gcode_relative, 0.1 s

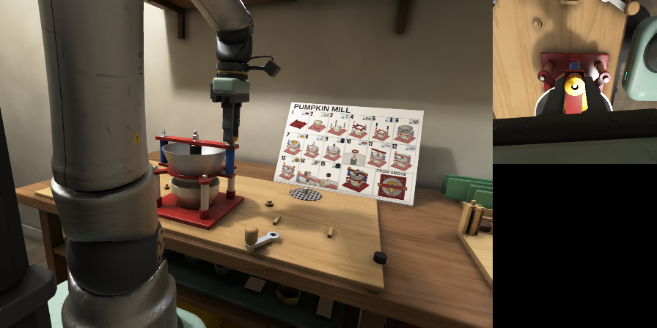R 361 -4 1014, 0 0 -100, -99 -11 0, 27. Base. Camera -199 -274 1117, 89 37 -26, 39 -92 5

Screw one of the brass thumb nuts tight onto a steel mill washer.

G91 G1 X-0.3 Y0.4 Z0.0 A-0.3 B0.1 C-0.1 S42.0
